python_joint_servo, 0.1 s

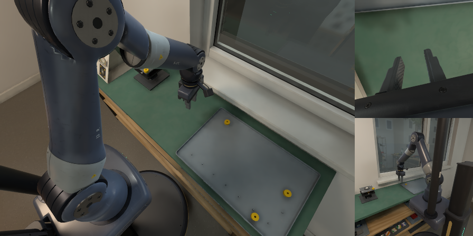R joints -5 40 90 0 51 83, 511 41 131, 0 0 -100, -98 -21 0, 35. Torso joints 557. Base. Camera 207 -235 691, 32 40 -86, 70 -71 -7
arm.servo_j([-0.088, 0.694, 1.562, 0.005, 0.882, 1.449])
arm.gripper.move(0.035)
torso.move(0.557)
base.move(0.000, 0.000, 0.000)

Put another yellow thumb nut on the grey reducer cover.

arm.servo_j([0.052, 0.704, 1.574, -0.007, 0.862, 1.120])
